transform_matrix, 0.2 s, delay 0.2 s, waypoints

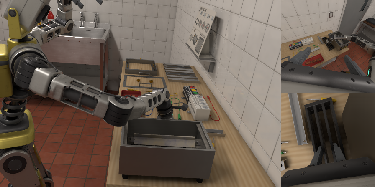R 605 -278 33, 35 -17 -92, -43 -90 0, 35. L 344 133 539, 46 -69 -56, -87 -48 -12, 110. Base. Camera -10 -1084 657, 43 81 -40, 90 -44 8
right matrix: 0.832 -0.428 0.352 0.605 -0.394 -0.904 -0.167 -0.278 0.390 0.000 -0.921 0.033; gripper: 0.035
left matrix: 0.180 -0.870 0.459 0.344 -0.539 -0.478 -0.694 0.133 0.823 -0.123 -0.555 0.539; gripper: 0.110
base: 0.000 0.000 0.000

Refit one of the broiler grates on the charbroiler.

right matrix: 0.833 -0.426 0.354 0.605 -0.394 -0.905 -0.161 -0.278 0.389 -0.005 -0.921 0.113; gripper: 0.000
left matrix: 0.180 -0.870 0.459 0.344 -0.539 -0.478 -0.693 0.133 0.823 -0.123 -0.555 0.539
base: -0.001 0.000 0.000
